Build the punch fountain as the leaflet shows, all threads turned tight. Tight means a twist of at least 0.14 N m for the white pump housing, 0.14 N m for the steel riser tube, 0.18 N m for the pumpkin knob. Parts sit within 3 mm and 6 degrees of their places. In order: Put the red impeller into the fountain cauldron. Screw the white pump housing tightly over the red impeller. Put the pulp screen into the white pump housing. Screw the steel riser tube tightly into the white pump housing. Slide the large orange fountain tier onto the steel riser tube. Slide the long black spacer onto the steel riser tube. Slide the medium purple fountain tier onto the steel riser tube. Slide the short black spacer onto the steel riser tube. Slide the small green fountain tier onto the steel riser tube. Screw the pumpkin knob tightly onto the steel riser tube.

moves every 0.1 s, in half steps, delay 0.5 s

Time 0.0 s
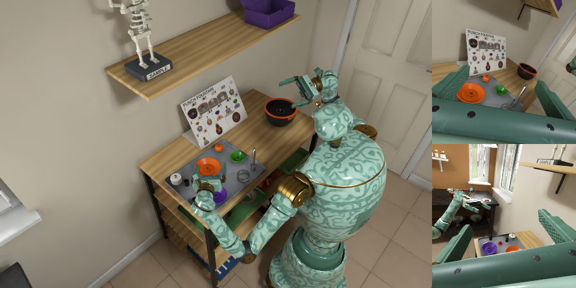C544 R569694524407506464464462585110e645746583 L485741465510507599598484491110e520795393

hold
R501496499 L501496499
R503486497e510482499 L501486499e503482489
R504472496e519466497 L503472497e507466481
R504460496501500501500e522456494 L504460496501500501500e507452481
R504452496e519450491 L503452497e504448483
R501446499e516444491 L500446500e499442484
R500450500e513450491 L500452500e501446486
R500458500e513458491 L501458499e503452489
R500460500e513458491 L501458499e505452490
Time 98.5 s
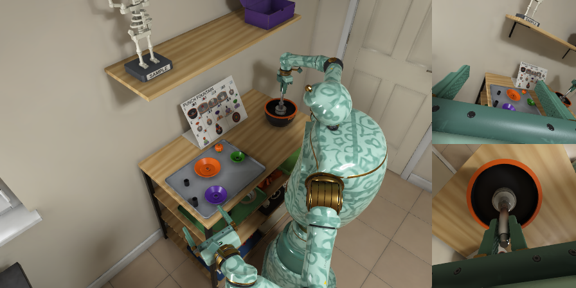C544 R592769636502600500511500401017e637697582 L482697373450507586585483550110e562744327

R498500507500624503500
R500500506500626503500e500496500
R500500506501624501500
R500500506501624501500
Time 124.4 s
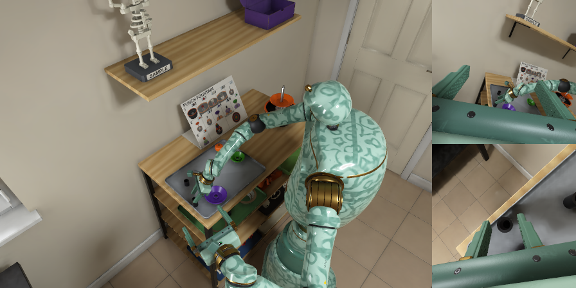C544 R460808470451586488475499597044e539732518 L482698373450507586585483550110e563744327

R500500500500500500495
hold
R501498499500500500495
R501498499
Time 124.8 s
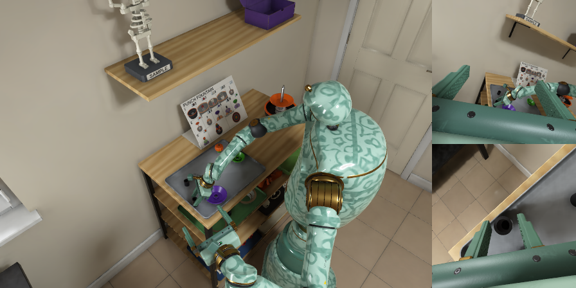C544 R460813470451586488474499597044e540735516 L482698373450507586585483550110e563744327

R501498501500500500495
hold
R500500500500500500495
R500500500
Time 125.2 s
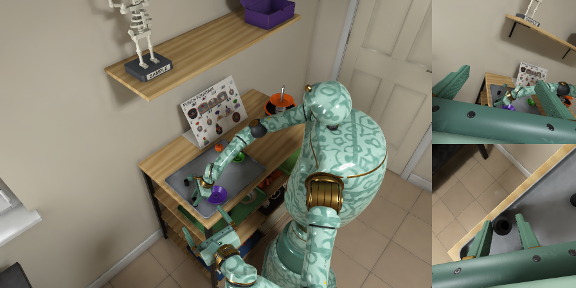C544 R460813470451586488474499597034e540735516 L482698373450507586585483550110e563744327

hold
R500500500500500500495
hold
hold
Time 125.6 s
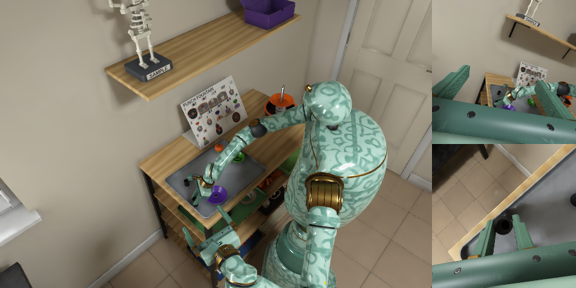C544 R460813470451586488474499597027e540735516 L482698373450507586585483550110e563744327

R501496501
R501482501
R503464503
R516446521500504500500
R533438540500508500500
R550444568500514500500e512454600
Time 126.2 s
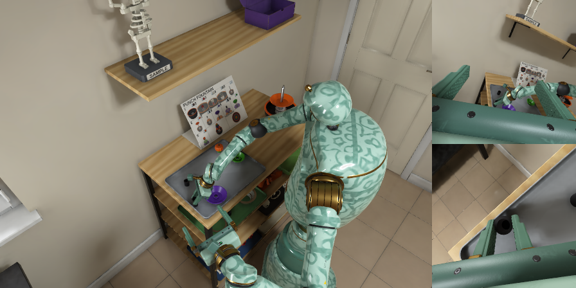C544 R460812470451586488474499597027e540735516 L482698373450507586585483550110e563744327

R563458583499518499500
R569466592500522497500
R569468592500522497500
R569468592501524499500
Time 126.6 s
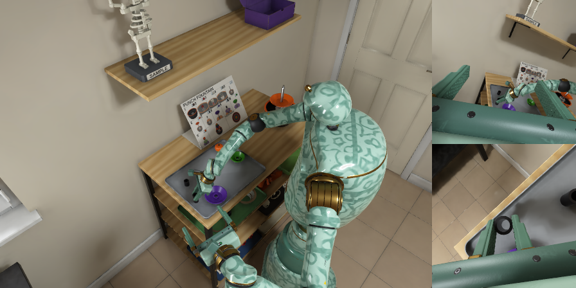C544 R463803474450586489477499597027e540729527 L482698373450507586585483550110e563744327

R570468590501526499500
R572468592501526499500
R570468593500526497500
R569468592500528497500
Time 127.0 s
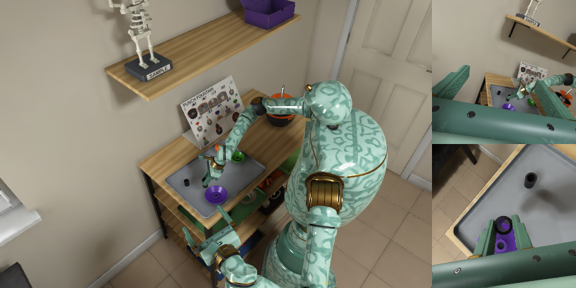C544 R476794492449586496492500600027e546722548 L482698373450507586585483550110e563743328

R570468593501530499500
R570468593501530499500
R572468592500528500500
R570468593500530500500
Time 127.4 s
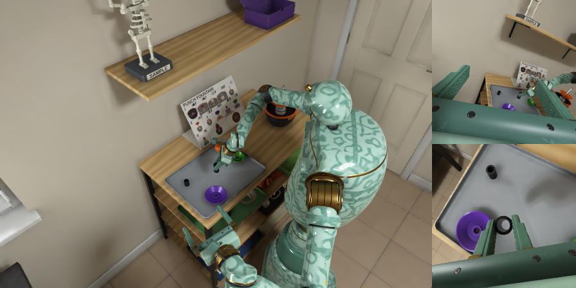C544 R491787510449586505510500600027e558717564 L482698373450507586585483550110e563743327

R570468593501530499500
R572468592501530499500
R572468592501532499500
R570468593501532499500
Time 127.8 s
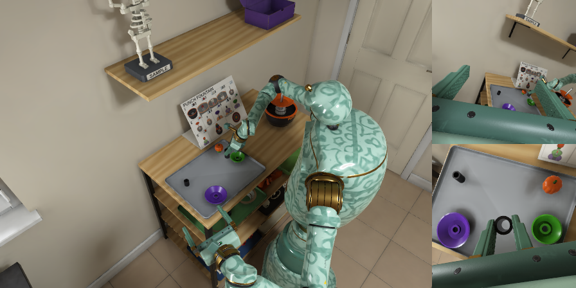C544 R505781529451586515530500595027e574712577 L482698373450507586585483550110e563743327

R569468592501530499500
R572466592499532499500
R573466593500532500500
R572468592500530500500
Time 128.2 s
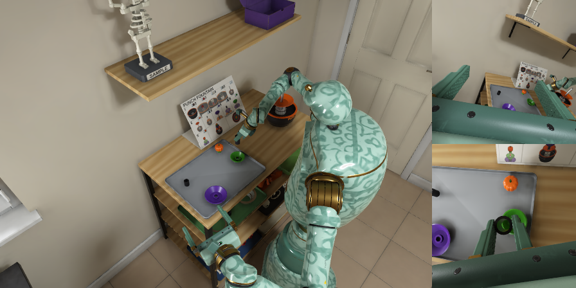C544 R520774548456586526550500587027e593708585 L482698373450507586585483550110e563743328

R572468592501530499500
R572466592501530499500
R572466592501530499500e586502476
R572468589500528500500e579506475
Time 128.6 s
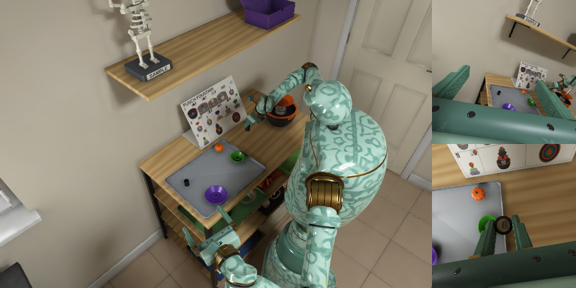C544 R535767567462586534568500574027e615705587 L482697373450507586585483550110e563743327

R572468589500528500500e572508473
R570466590501526499500e561506475
R570466590501526499500e551508473
R570466587500526500500e544508477
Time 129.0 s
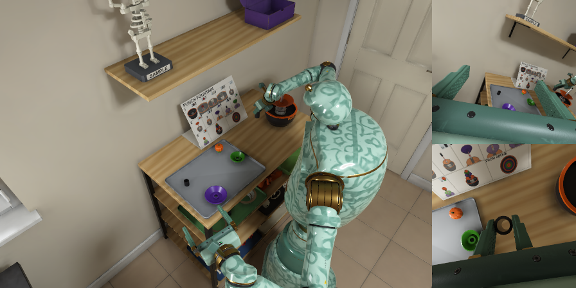C544 R550760586471586542582500558027e635704583 L482698373450507586585483550110e563744327

R570468587500526500500e534508481
R570466587501524499500
R569466589503522500500
R569470586503520500500
